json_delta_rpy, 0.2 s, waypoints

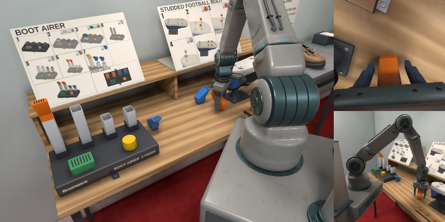R 295 -396 35, 0 0 -100, 7 100 0, 66. Base. Camera 80 495 603, 41 -72 -56, -88 -46 -5

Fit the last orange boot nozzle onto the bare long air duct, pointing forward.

{"arm": {"position": {"x": -0.5, "y": -0.9, "z": -0.9}, "grip": 0.26}}
